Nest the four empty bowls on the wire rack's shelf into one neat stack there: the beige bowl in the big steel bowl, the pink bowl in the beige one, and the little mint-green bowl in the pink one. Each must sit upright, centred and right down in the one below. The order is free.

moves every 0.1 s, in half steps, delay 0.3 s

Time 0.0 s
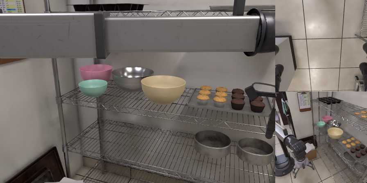C519 R579571359500600500536500593126t518426647i518574647m482574647r482426647e554510360

hold
R494500513504502496500t500506500i500494500m500494500r500506500
R485500532509502490500t500512500i500489500m500489500r500511500
R473496554515504484500t500511500i500489500m500489500r500511500
R464494573519506479500t500509499i500489499m500490499r500511499
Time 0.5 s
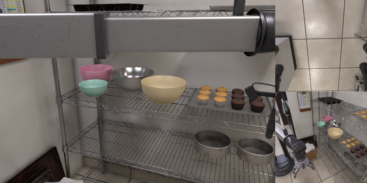C519 R578572360501600501537498593126t518427647i518572647m482572647r482428647e552510360

R459490584522508479500t500506500i500489500m500489500r500511500
R458486588522508479500t500505500i500489500m500489500r500511500
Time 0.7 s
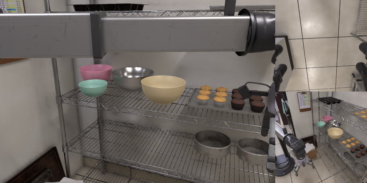C519 R576571366507600506538492592111t518437647i518564647m482564647r482436647e546510362

R459486587520506481500t500506500i500488500m500488500r500512500
R460484588519506485500t500507500i500489500m500489500r500511500
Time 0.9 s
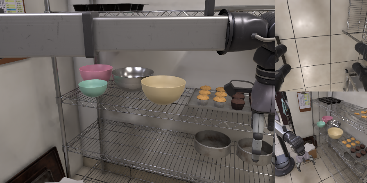C519 R571570375515598514539481590100t518441647i518557647m482558647r482443647e537510366

R460486588516508488500t500508500i500489500m500489500r500511500
R460486588515508489500t500508500i500488500m500488500r500512500
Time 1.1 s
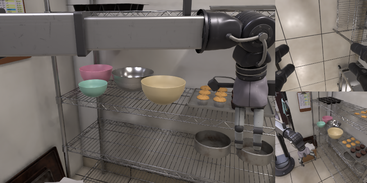C519 R567569385523595520540472587091t518444647i518551647m482551647r482449647e528510371

R459488590512506492500t500508500i500488500m500488500r500512500
R459490590511506494500t500509500i500488500m500488500r500512500
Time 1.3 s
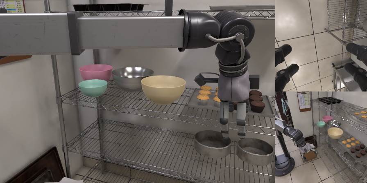C519 R563567394527593525541465584079t518449647i518544647m482544647r482456647e521510377

R460492588508506494500t500509500i500488500m500488500r500512500
R460492588508506497500t500510500i500495500m500494500r500505500
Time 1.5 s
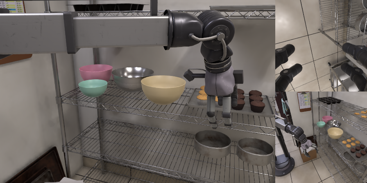C519 R558566404531591529542460581067t518454647i518537647m482537647r482463647e515510384

R459492590508506497500t500512500i500494500m500494500r500506500
R460494588507506498500t500512500i500496500m500496500r500504500
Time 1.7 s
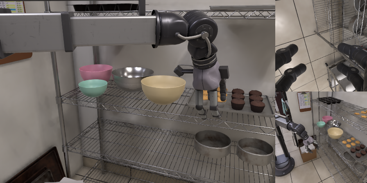C519 R554565414534589531543456579055t518460647i518530647m482531647r482470647e509510391

R461494591507506498500t500503500i500494499m500494499r500506499
R461494591507506498500t500512496i500480493m500479493r500520493
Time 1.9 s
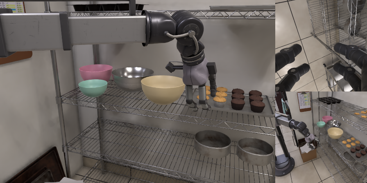C519 R550564424535588533544454577046t518466647i518528647m482527647r482472647e504510398

R460496588506506500500t500504500i500499500m500499500r500501500
R459496590507508501500t500510498i500491497m500491497r500509497
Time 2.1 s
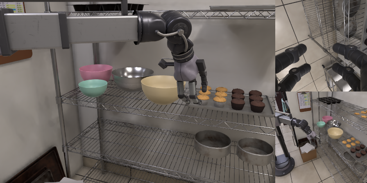C519 R545563434537587534546451574036t518472647i518524647m482524647r482476647e499510406

R460496588506506500500t500498502i500510503m500510503r500490503
R462496590506506500500
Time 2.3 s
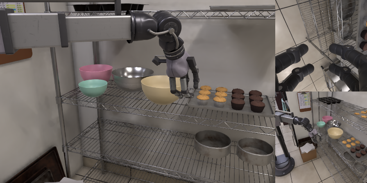C519 R541563444538586535548450572020t518478645i518514643m482514644r482486643e494510414

R461496591506506500500
R461496591507506501500
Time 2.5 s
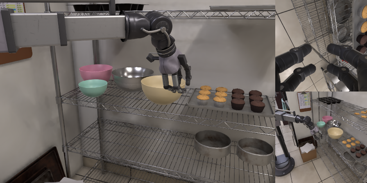C519 R537562453539585535550448570020t518480645i518516644m482516644r482484644e490510422

R460496588507506501500
R460496588506506500500
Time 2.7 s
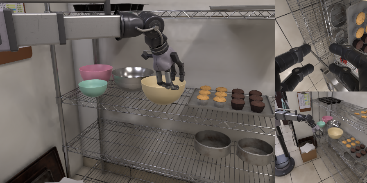C519 R532562463540584536551447567030t518476647i518523646m482522646r482477646e486510430

R461496591506506500500
R459496593506506500500
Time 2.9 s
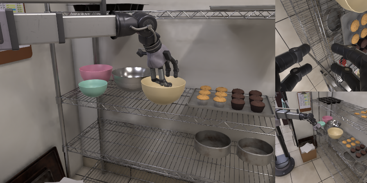C519 R528561473540584537553446565032t518476647i518524646m482523646r482476646e481510438

R460496588506506500500
R462496590507506501500
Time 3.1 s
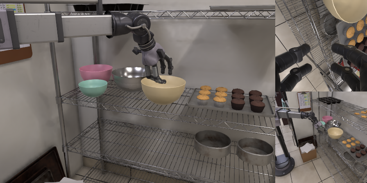C519 R524561483541583538555444563032t518476647i518524646m482523646r482476646e477510446

R463496585506504503500
R464498581504504501500
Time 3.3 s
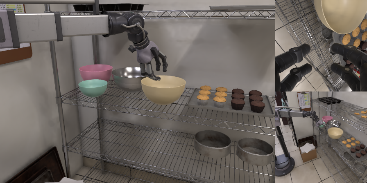C519 R519561492542582538556443560032t518476647i518524646m482523646r482476646e473510454

R471498565504504501500
R478498548504504501500
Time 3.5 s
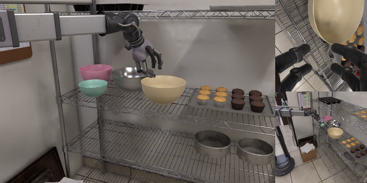C519 R515560502542582539558442558032t518476647i518524646m482523646r482476646e470510462

R489498527
hold
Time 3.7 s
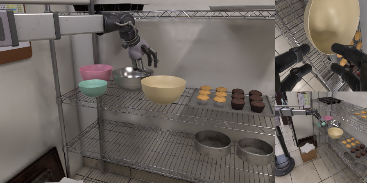C519 R512560509543581539559442556032t518476647i518524646m482523646r482476646e467510468

hold
hold
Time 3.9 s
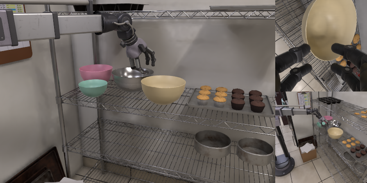C519 R510560512543581540560442555032t518476647i518524646m482523646r482476646e466510471

R500504500
R500516500e500516500
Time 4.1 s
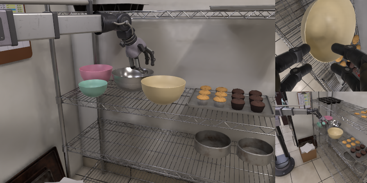C519 R510560513543581540560441555032t518476647i518524646m482523646r482476646e465510471

R500532500e500532500
R500548500e501542501
R500558500e504546504
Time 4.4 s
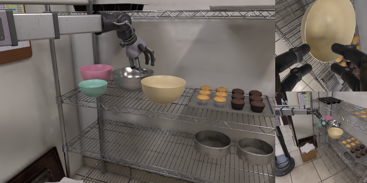C519 R510560513543581540560441555032t518476647i518524646m482523646r482476646e466511471

R500558500e504544504
R500552500e501544501
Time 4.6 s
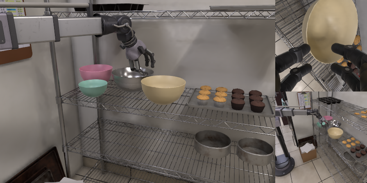C519 R510564513543581540560442555032t518476647i518524646m482523646r482476646e466516471

R500552500e500544500
R500552500e500544500
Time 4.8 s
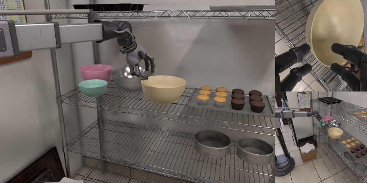C519 R510570513542582539560443556032t518476647i518524646m482523646r482476646e466521472

R500546500e497544497
R500532500e494538495
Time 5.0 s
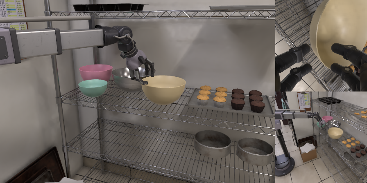C519 R510575513542582539560443556032t518476647i518524646m482523646r482476646e466526472

R500514500e496518496
hold
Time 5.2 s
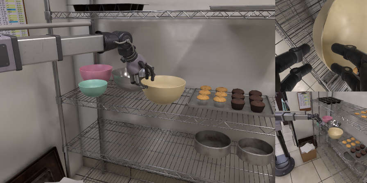C519 R510580513542582539560443556032t518476647i518524646m482523646r482476646e466531472

hold
hold
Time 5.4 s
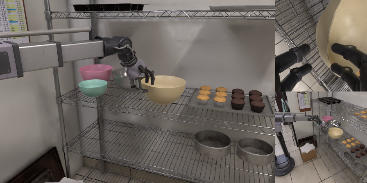C519 R510583513543581540560441555032t518476647i518524646m482523646r482476646e466533471

Rt500501500
R503504511499500501500t500505500i500495500m500495500r500504500
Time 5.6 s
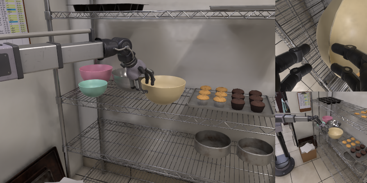C519 R510583513543581540560441555032t518476647i518524646m482523646r482476646e466533471

R507506522497500503500
R508510526496500504500t500505500r500505500
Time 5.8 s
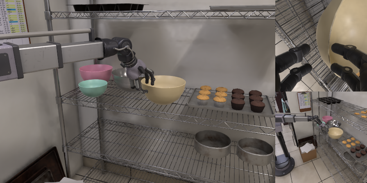C519 R510583513543581540560441555032t518476647i518524646m482523646r482476646e466533471

R505510521495500506500t500505500i500495500m500495500r500505500
R504508517495500506500t500505500i500495500m500495500r500504500
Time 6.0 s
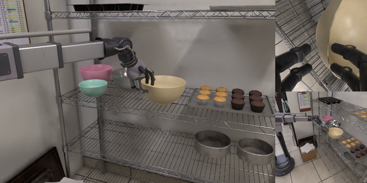C519 R511584515542582539560443556025t518480647i518521646m482520646r482478646e467533474

R503508511495500506500t500505500m500501500r500505500
R502506504495500506500t500505500i500495500m500502500r500505500
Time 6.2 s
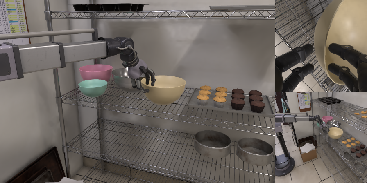C519 R512585517540583537561445557020t518482647i518519646m482519647r482481646e469534477

R501506501t500505500i500495500
R500504500497500503500t500505500r500505500
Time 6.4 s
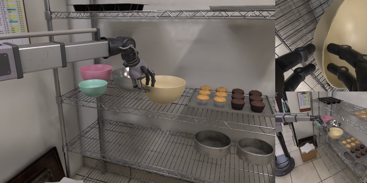C519 R512586519538585536563448558014t518486647i518516646m482516647r482483646e470533479

Rt500505500i500495500r500505500
R500502500499500501500t500505500i500495500r500505500
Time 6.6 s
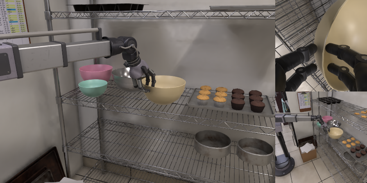C519 R512586519537586535563449558008t518489647i518513647m482519647r482486646e471533480

R500502500t500501500i500500499r500505500
Ri500500499r500505500
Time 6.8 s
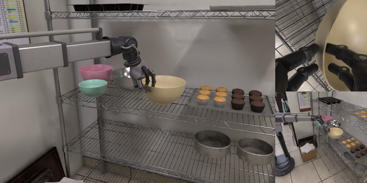C519 R512587519537587534564450559004t518491647i518512647m482519647r482489647e471533481

Rt500504498i500494498m500496499r500503499
Rt500511495i500483494m500486495r500512494
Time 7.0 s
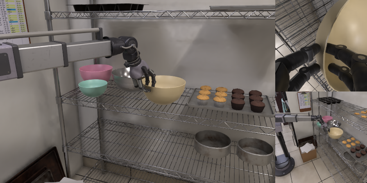C519 R512587519536587534564451559003t518493647i518511647m482519647r482492647e472533481

Rt500518491i500475488m500477490r500520488
Rt500519490i500473485m500477489r500520487
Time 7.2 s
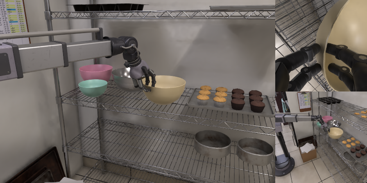C519 R512587519536587534564451559003t518492647i518512647m482519647r482494646e472533481

R500490500t500519490m500480491r500517490e501490501
R500474500i500473485e501472501
